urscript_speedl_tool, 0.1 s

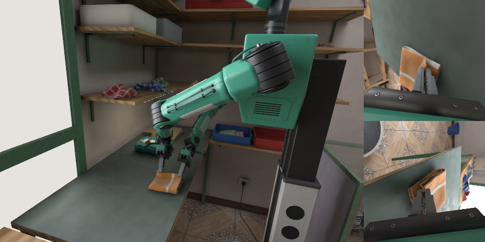R 21 552 907, -29 61 -74, -17 -79 -58, 5. L -80 544 931, -3 73 -68, 20 67 71, 4. Base. Camera 1387, 1 28 96, 100 -5 0

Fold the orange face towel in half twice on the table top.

speedl(in_tool([0.000, 0.000, 0.000, 0.00, 0.00, 0.00]), a=5) # right
rq_move(245) # right
speedl(in_tool([0.000, 0.000, 0.000, 0.00, 0.00, 0.00]), a=5) # left
rq_move(246) # left
set_base([0.000, 0.000, 0.00])
